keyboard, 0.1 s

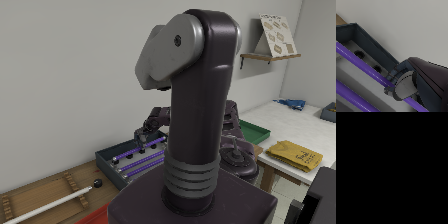R -98 516 843, 0 100 -1, -66 0 75, 10, tips 12 28 104, 21 50 105, 4 51 105, -9 36 47, -18 35 43. Base. Camera 591, 2 38 93, 100 -4 0

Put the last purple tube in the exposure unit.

> f1 x10
